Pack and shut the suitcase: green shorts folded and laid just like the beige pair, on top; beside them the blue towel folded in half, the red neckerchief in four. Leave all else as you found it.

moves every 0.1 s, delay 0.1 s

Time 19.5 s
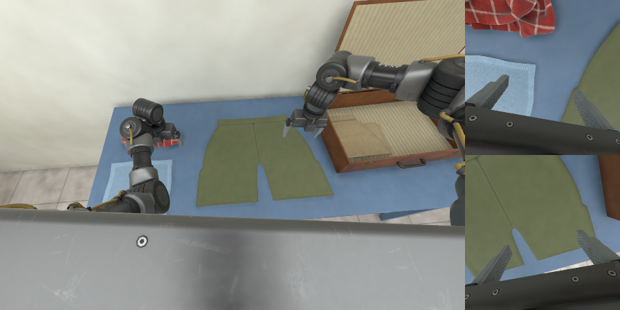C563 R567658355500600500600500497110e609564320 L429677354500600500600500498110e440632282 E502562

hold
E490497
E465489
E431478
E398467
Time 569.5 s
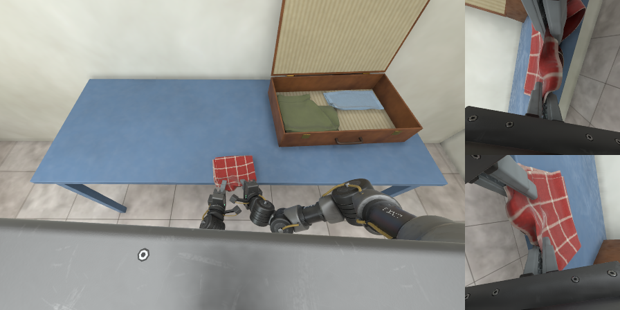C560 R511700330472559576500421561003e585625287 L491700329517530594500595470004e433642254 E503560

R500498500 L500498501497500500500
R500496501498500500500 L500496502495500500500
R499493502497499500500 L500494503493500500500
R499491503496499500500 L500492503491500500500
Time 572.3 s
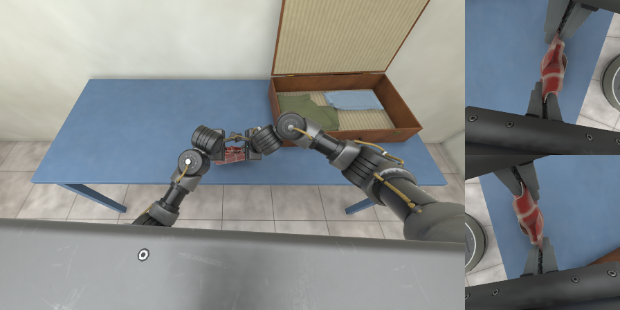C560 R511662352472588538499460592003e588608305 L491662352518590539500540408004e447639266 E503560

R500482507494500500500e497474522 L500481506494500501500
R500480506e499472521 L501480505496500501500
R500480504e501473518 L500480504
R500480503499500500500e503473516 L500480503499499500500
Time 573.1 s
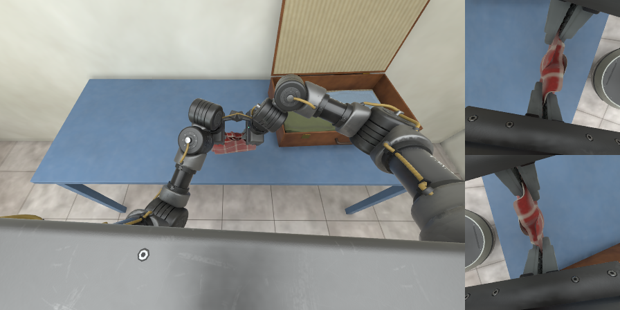C560 R511646356472590533500466594003e588587319 L491646356517593534501534406004e454634276 E503560

R500478502e502471512 L500479502e498494515
R500478502e501470511 L499478502e499494515
R499478502e501470510 L500478501e502493513
R499479501e501470509 L500479501e503493512
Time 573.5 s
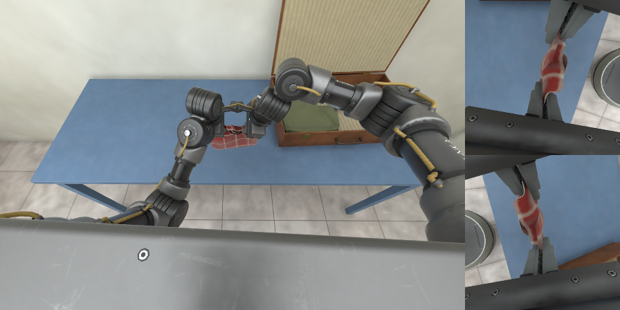C560 R511637357472590533500466594003e589575323 L491637357517593534501534406004e454631282 E503560

R500482500e501472507 L500482500e503494510
R500486500e501477505 L500486500e503495508
R500489500e501483503 L500490500e502497506
Re500491502 L500495500e501498503
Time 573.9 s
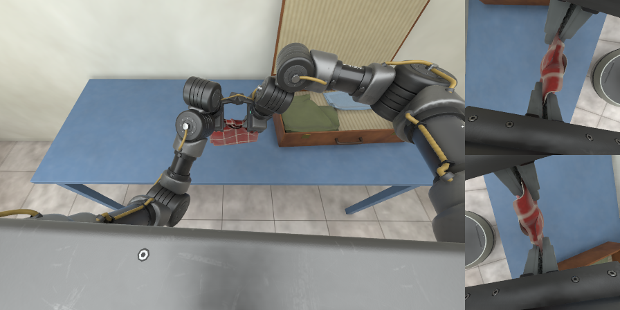C560 R510630357472590533499466594003e589565326 L491631357517593534501534406004e455629285 E503560

R500498500 Le501499501
hold
hold
L500500500
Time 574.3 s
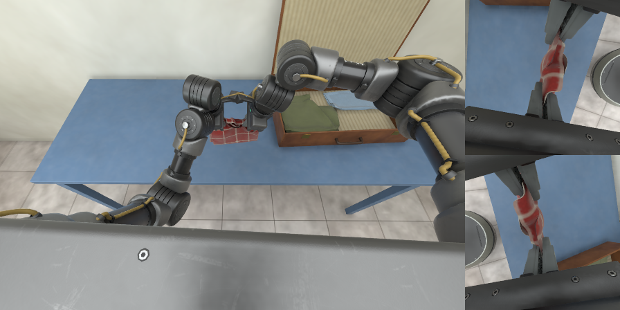C560 R511630357472590533499466594003e589564326 L491630357517593534501534406004e455629285 E503560

hold
hold
hold
hold
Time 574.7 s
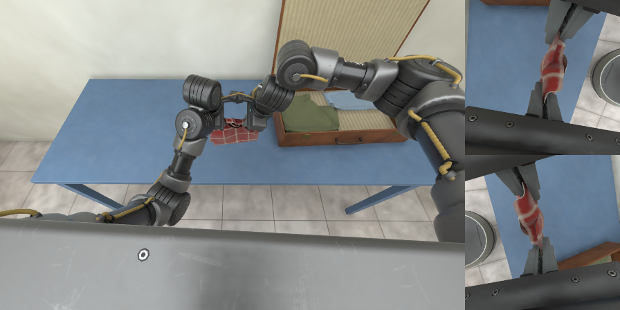C560 R511630357472590533499466594003e589564326 L491630357517593534501534406004e455629285 E503560

hold
Le496500503
Le490499506
Le485498509
Le484496511
Le486496510
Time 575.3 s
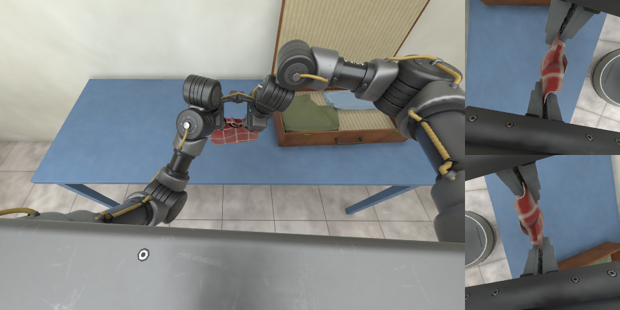C560 R510630357472590533499466594003e589564326 L491630357517593534501534406004e452629287 E503560

hold
hold
hold
R500500504501500500500 L500500504502501500500
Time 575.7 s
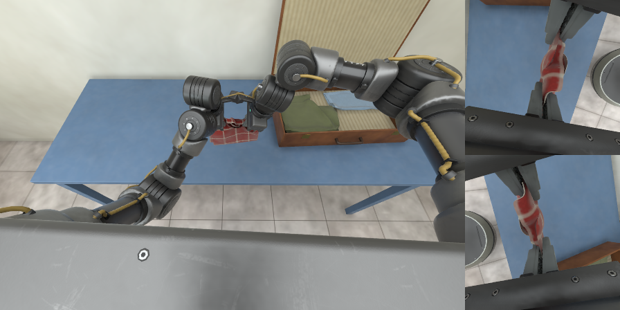C560 R511630357472590533499466594003e589564326 L491630357517593534501534406004e448628290 E503560

R500501509503500500500 L500501509504501500500
R500502515505500500500 L500502515507500500500
R501503520507500500500 L500503520509500500500
R501504524509500500500 L500504524512500500500
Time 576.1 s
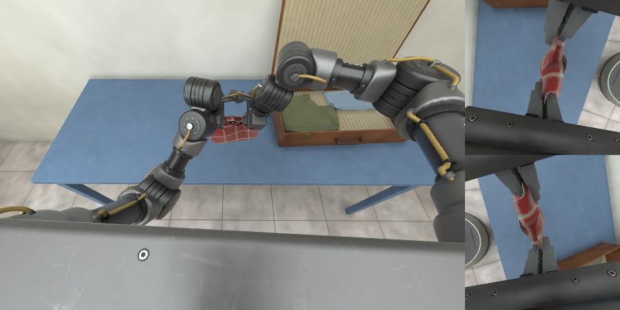C560 R511631362472589537499461592003e589565326 L491631361517590540500540408004e448628289 E503560

R501504527510500500500 L500504527513500499500
R500504528511500500500 L501504528514500499500
R500503528511500500500 L500503528514500500500
R500503526510500500500 L500503526514500500500
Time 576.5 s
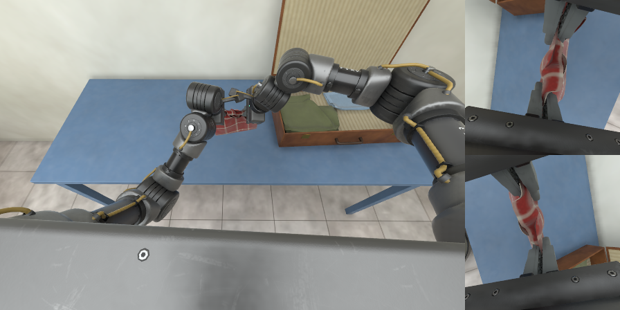C560 R510633374472582550499447585003e590569325 L491633374517580557500558418004e446629288 E503560

R501502524509500500500 L500502523512500500500
R501502517507500500500 L501502517509500500500
R501501511505500500500 L500501511507500500500
R500500506 L500500505
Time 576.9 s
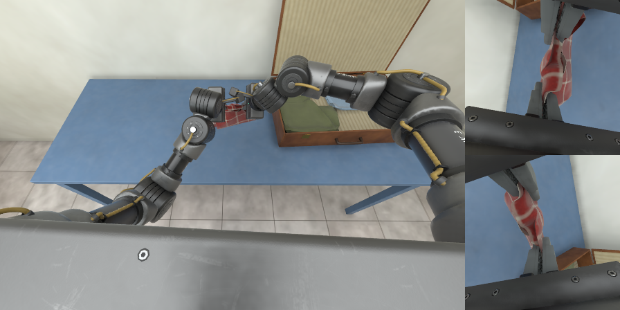C560 R511634381472576558499439579003e590571324 L491634381517572567500568427004e444630287 E503560

hold
hold
L500500500
hold
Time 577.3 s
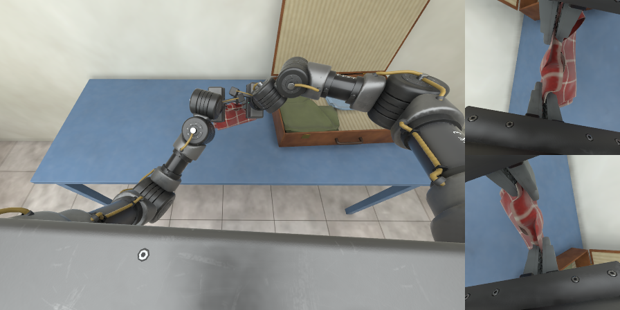C560 R511633382472576559499439579003e590571324 L491634382517571568500569428004e444630287 E503560

hold
hold
hold
Le492500502
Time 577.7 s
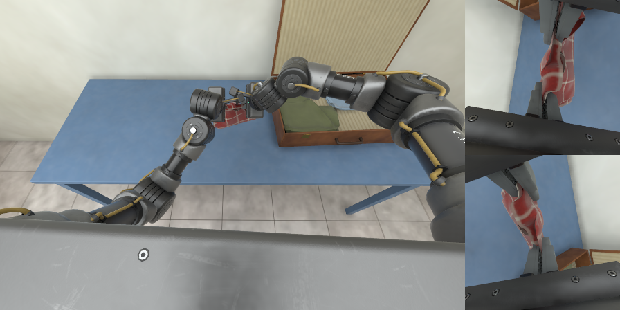C560 R510633382472576559499439579003e590571324 L491634382517571568500569428004e444630287 E503560

Le486499505
Le485497507
Le488496507
Le490495507
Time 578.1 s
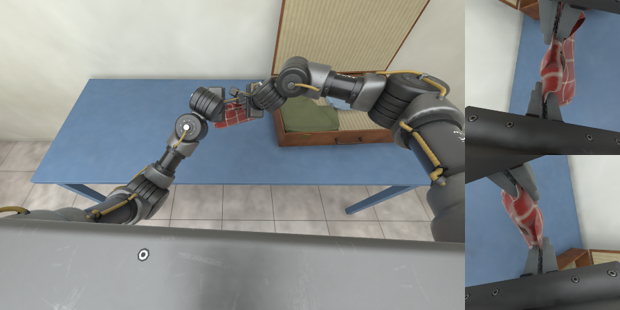C560 R511633382472576559499439579003e590571324 L491633382517571568500569428004e438629290 E503560

Le491494509
Le491493511
L500500500e491492513
R500500500 Le491490514
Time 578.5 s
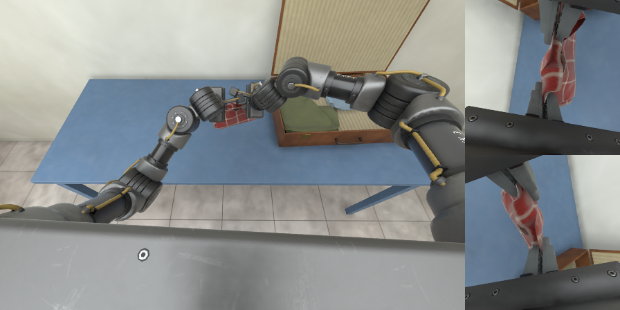C560 R510633382472576559499439579003e590571324 L491634382517571569500570428004e433626295 E503560

Le491487516
Le489485518
Le488482520
Le486479523
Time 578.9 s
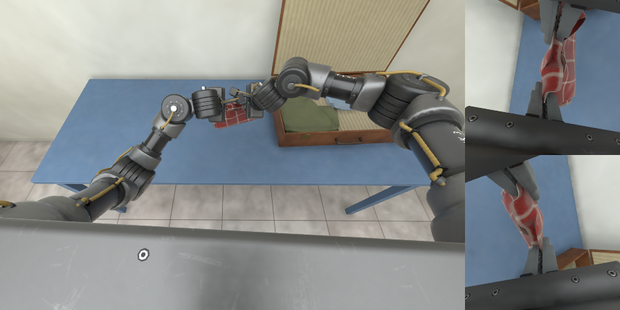C560 R511634382472576559499439579003e590571324 L491634382517571569500570428004e428619302 E503560

Le485475525
Le484471526
Le483467526
Le484464526
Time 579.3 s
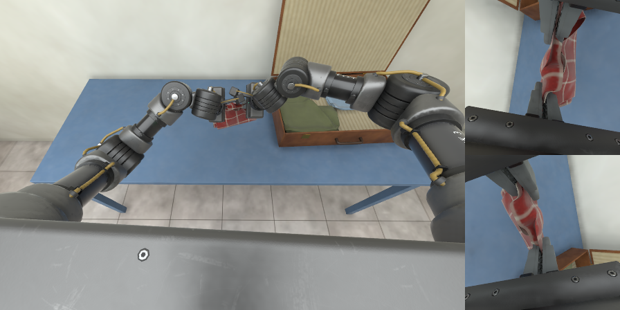C560 R511633382472576559499439579003e590571324 L491634382517571569500570428004e423611310 E503560

Le485460526
Le487458525
Le492465519
hold
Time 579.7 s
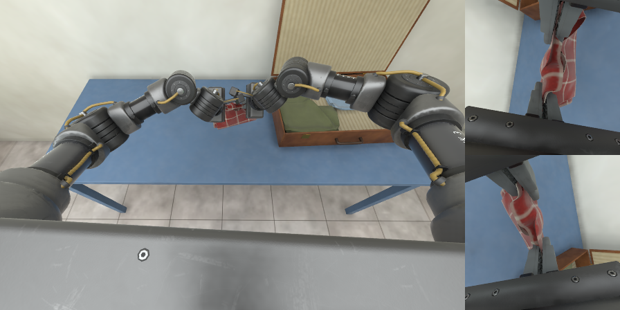C560 R511634382472576559499439579003e590571324 L491634382517571569500570428004e417595320 E503560

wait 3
L500500500
hold
hold
B500500495
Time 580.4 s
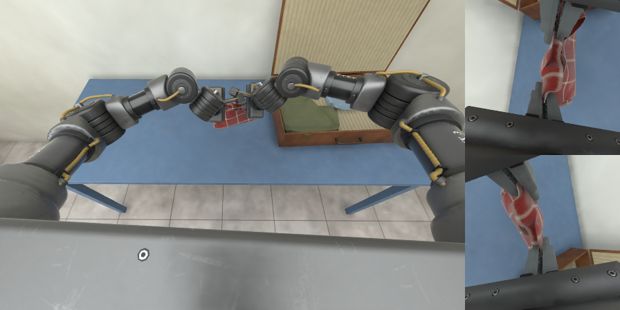C560 R511633382472576559499439579003e590571324 L491634382517571568500569428004e416591322 E503560

B500500487
B500500477
R502500499 B500500468
B500500459
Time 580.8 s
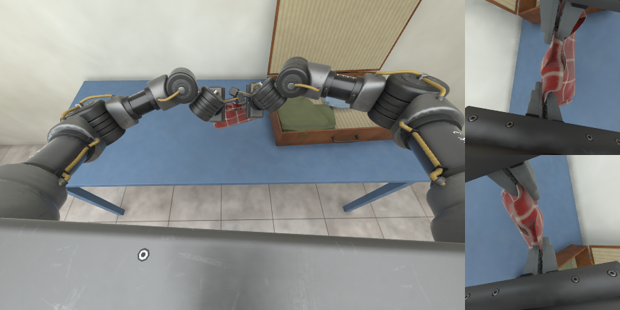C560 R511633382472576559499439579003e592571323 L491634382517571568500569428004e418591323 E503560

R502500500 L502499500 B500500451
B500500444
R501499500 B500500438
R501499499 L501500499 B500500432
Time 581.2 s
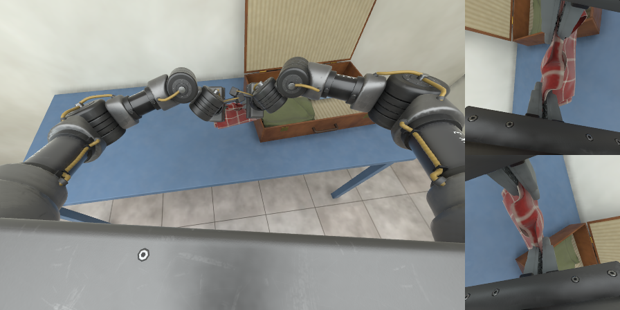C560 R511634382472576559499439579003e590571324 L492634382517571568500569428004e416591322 E503560

B500500426
R502500499 L502500499 B500500422
B500500418
B500500415
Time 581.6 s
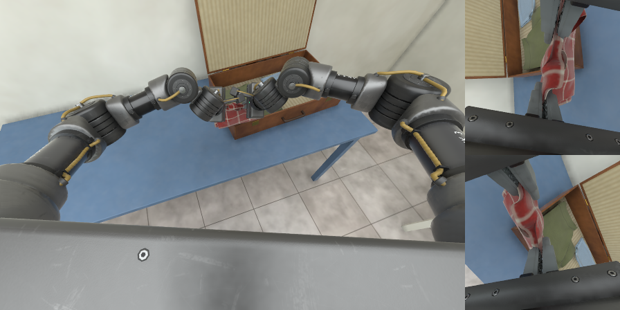C560 R511634382472576559499439579003e594571321 L492634382517571568500569428004e420591325 E503560

B500500414
B500500413
B500500412
B500500415
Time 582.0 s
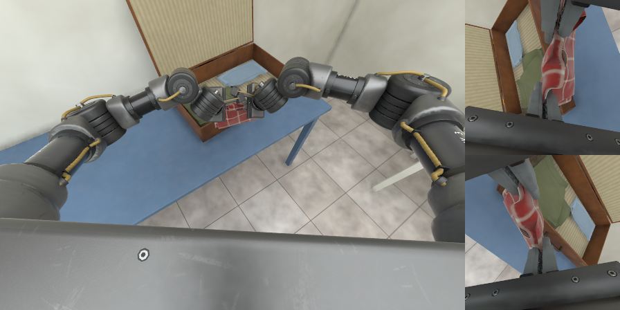C560 R511634382472576559499439579003e594571321 L492634382517571568500569428004e419591325 E503560

B500500416
B500500419
B500500425
B500500429
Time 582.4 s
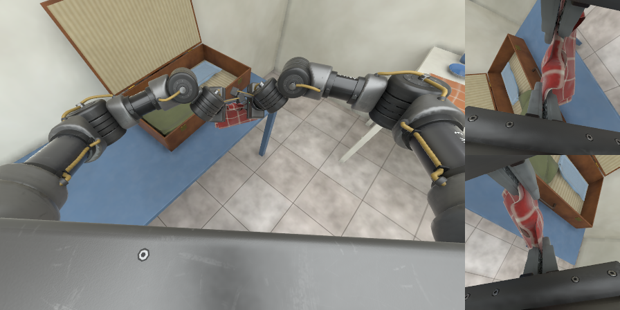C560 R511634382472576559499439579003e591571323 L492634382517571568500569428004e416591322 E503560

B500500434
B500500441
R499499500 B500500448
B500500456
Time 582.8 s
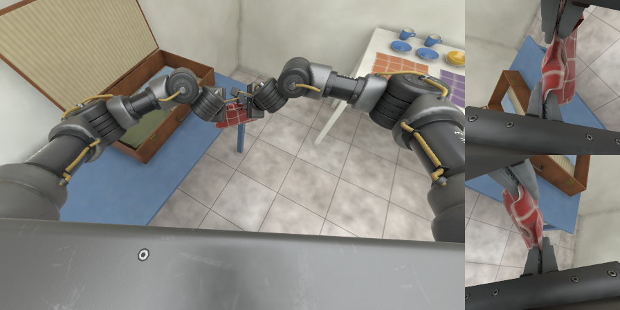C560 R511634382472576559499439579003e591571324 L492634382517571568500569428004e416591322 E503560

R498499500 B500500465
L498500500 B500500474
B500500482
R498500500 L497500500
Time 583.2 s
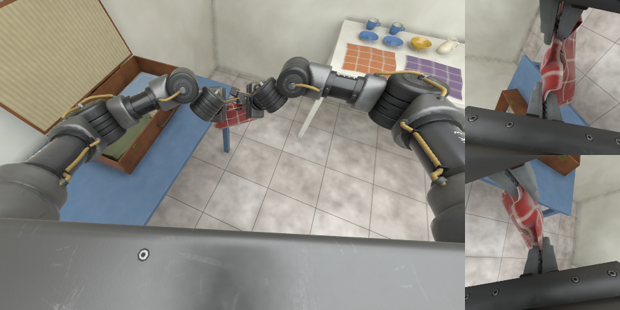C560 R511633382472576559499439579003e590571324 L492634382517571568500569428004e416591322 E503560

B502500498
B507500501
B513500500
B519500500
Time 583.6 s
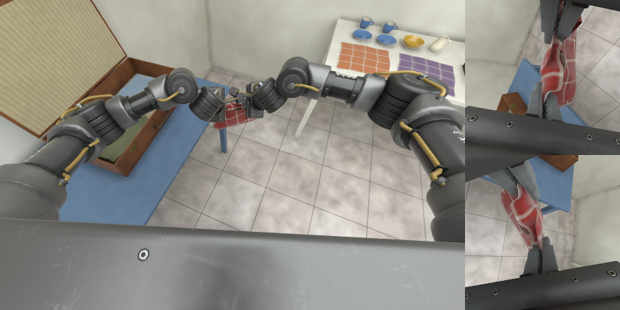C560 R511633383472576559499439579003e590571326 L491633382517571568500569428004e416591324 E503560

L501501502 B525500500
B531500500
B536500500
B541500500
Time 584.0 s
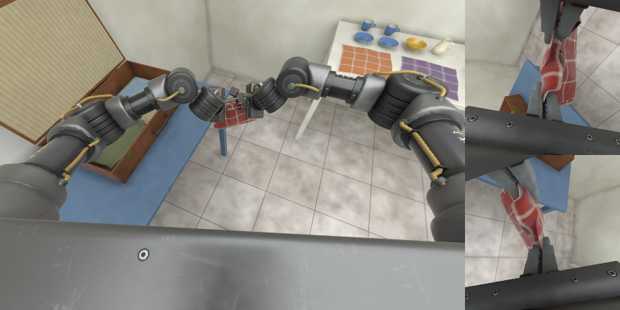C560 R510633382472576559499439579003e590571326 L491633382517571568500569428004e416591325 E503560

B546500500
B551500500
B555500500
B559500500
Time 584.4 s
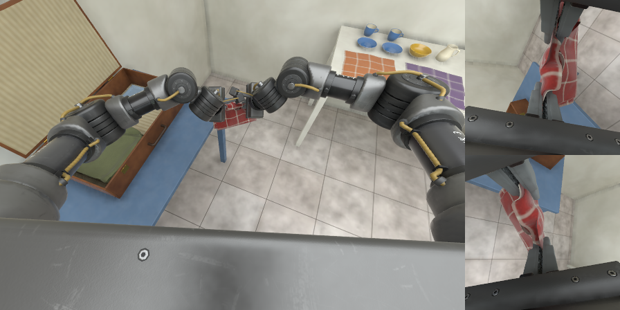C560 R511633382472576559499439579003e590571327 L491633382517571568500569428004e416591326 E503560

B562500500
B566500501
B568500501
B571500500
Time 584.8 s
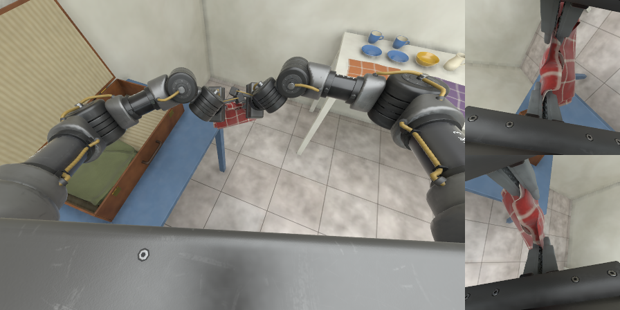C560 R511633382472576559499439579003e590571328 L491633382517571568500569428004e416591326 E503560

B572500500
B574500500
B574500500
B575500500
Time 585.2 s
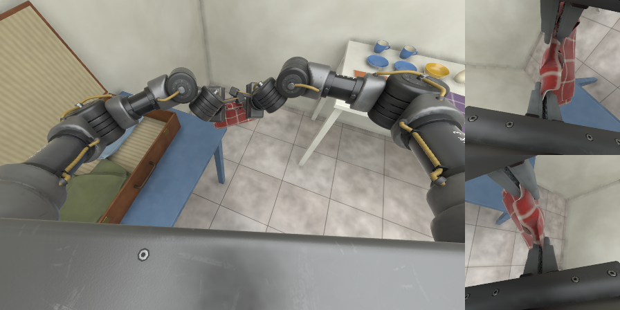C560 R511633382472576559499439579003e590571328 L491633382517571568500569428004e416591326 E503560

B574500500
B574500500
B573500500
B570500500
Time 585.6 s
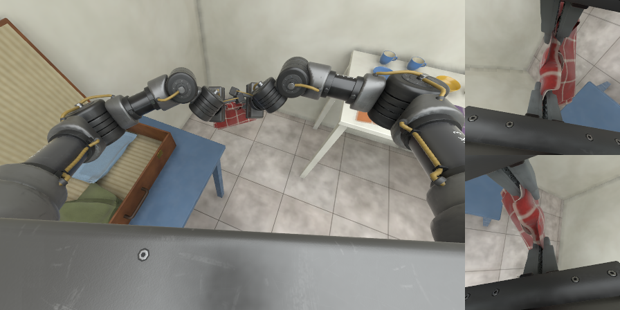C560 R511633382472576559499439579003e590571328 L491634382517571568500569428004e416591326 E503560

B568500500
B565500500
B563500501
B560500500
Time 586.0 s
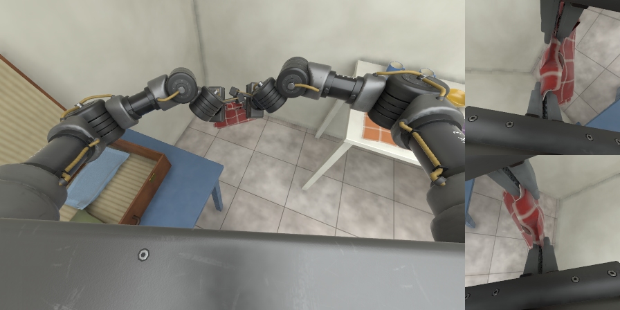C560 R511634382472576559499439579003e590571327 L491634382517571568500569428004e416591325 E503560

B556500500
B551500500
B546500500
B541500500
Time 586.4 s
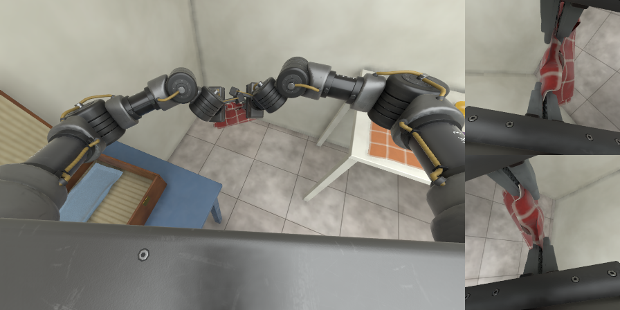C560 R511634382472576558499439579003e590571323 L491634381517571568500569428004e416591321 E503560

B537500500
B531500500
B525500500
B519500500
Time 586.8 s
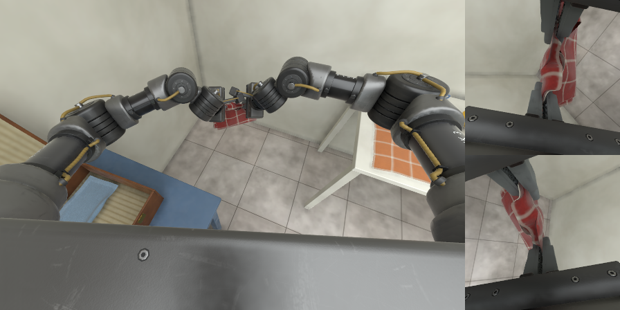C560 R511634382472576558499439579003e590571324 L491634382517571568500569428004e416591322 E503560

B514500500
hold
B502500502
B500500508
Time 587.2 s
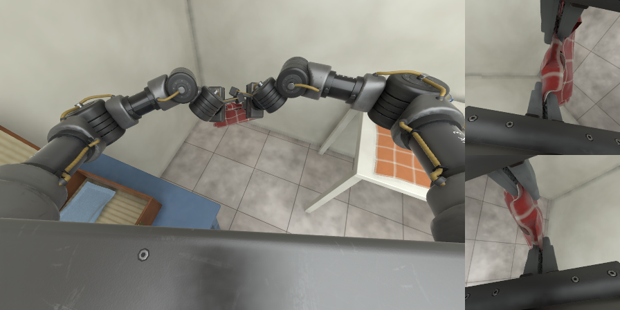C560 R511634382472576558499439579003e590571323 L491634382517571568500569428004e416591321 E503560

B500500516
B500500525
R498500500 L498501501 B500500534
R498500500 B500500542
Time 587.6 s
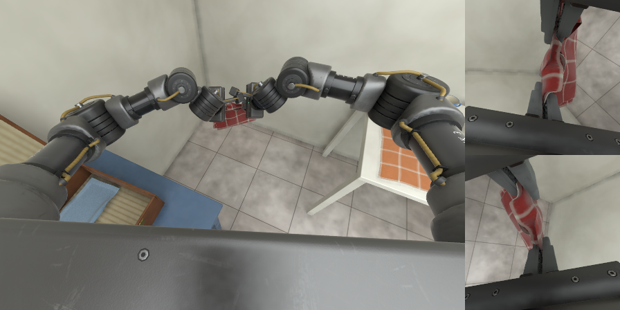C560 R510633382472576559499439579003e590571324 L491633382517571568500569428004e415591322 E503560

R498500500 L498500499 B500500549
L498499498 B500500556
R499499499 B500500563
B500500568
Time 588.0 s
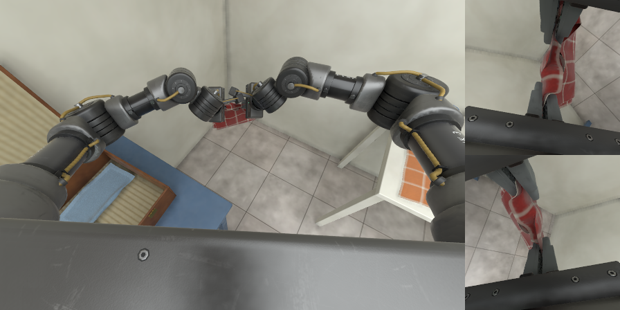C560 R510634382472576559499439579003e590571324 L491634382517571568500569428004e415591322 E503560

L499500500 B500500573
R499500500 B500500578
B500500581
B500500585
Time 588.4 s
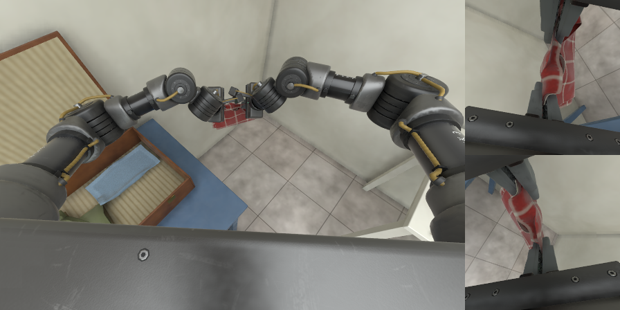C560 R510634382472576559499439579003e586571326 L491634382517571568500569428004e412591319 E503560

R499499499 B500500586
B500500588
B500500589
B500500587
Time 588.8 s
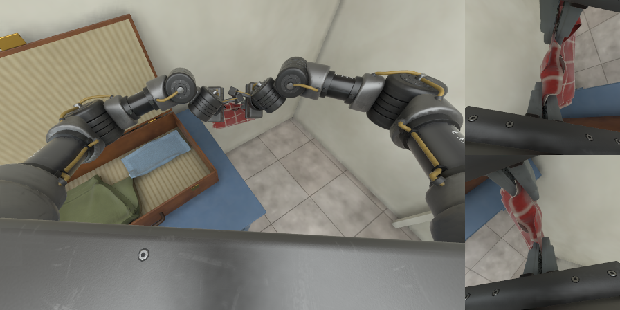C560 R510633382472576559499439579003e590571324 L491634382517571568500569428004e415591322 E503560

B500500585
B500500583
B500500580
B500500575
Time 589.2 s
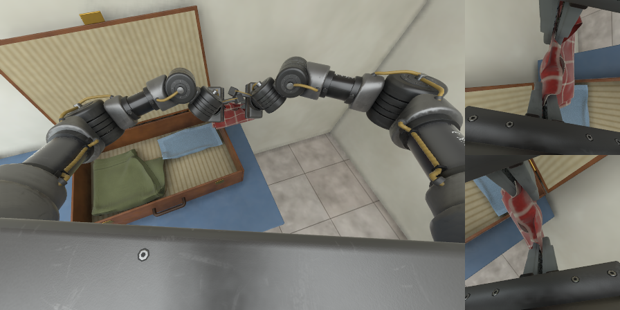C560 R510633382472576559499439579003e590571324 L491634382517571568500569428004e415591322 E503560

B500500571
B500500565
R501500499 B500500559
B500500552
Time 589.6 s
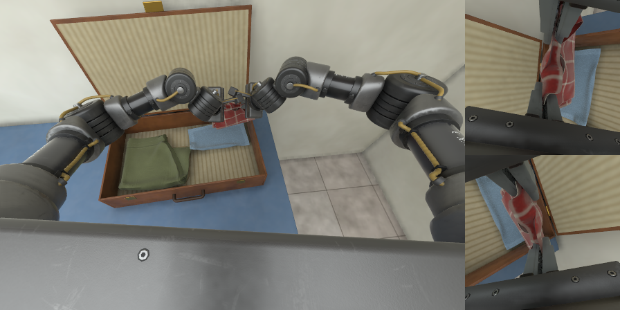C560 R510633382472576559499439579003e590571324 L491634382517571568500569428004e415591322 E503560

B500500544
R502499500 L501500500 B500500536
L502500500 B500500527
B500500519
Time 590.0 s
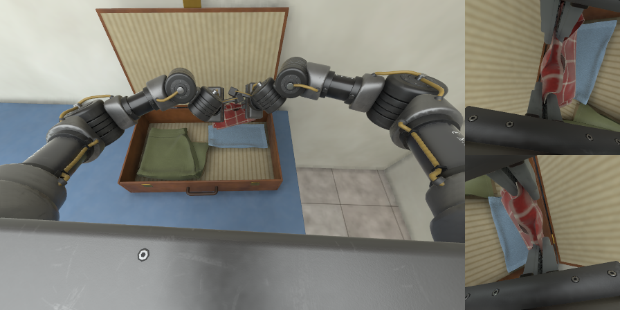C560 R510634382472576559499439579003e590571324 L491634382517571568500569428004e415591322 E503560

B500500510
R502500499 L501499500
hold
hold
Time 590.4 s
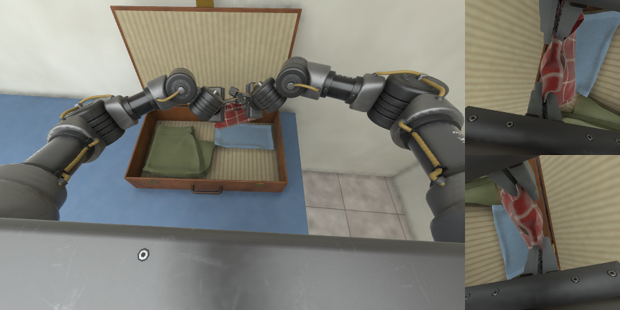C560 R511633382472576559499439579003e590571324 L491634382517571568500569428004e416591322 E503560

R500500500
L500500500
hold
hold
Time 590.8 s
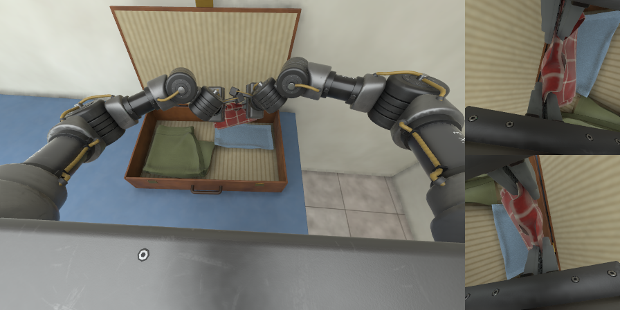C560 R511634382472576559499439579003e590571324 L491634382517571568500569428004e416591322 E503560

hold
R500502500 L500502500
R500508500e500509500 L500508500e500509500
R500517500e500518500 L500517500e500518500
R500525500e500524500 L500525500e500524500
